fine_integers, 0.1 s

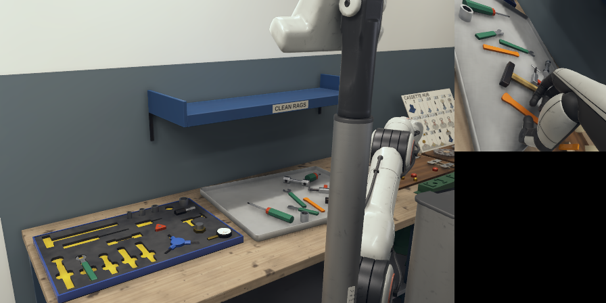R 612 -477 835, 12 -9 -99, 77 63 3, 12, tips 24 43 155, 25 91 157, 9 62 105, -14 57 94, -31 55 85. Base. Camera -508 545 1436, 87 -39 -29, -41 -91 -1
61222,-47697,83544,12851,27062,-541,1216,2436,4283,15487,2483,9076,15677,884,6181,10523,-1396,5680,9411,-3053,5496,8482,0,0,0

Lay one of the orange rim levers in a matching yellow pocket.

61197,-47595,83512,12852,27060,-540,1227,2431,4232,15506,2479,9050,15666,878,6198,10552,-1402,5680,9427,-2967,5523,8399,1,-2,0
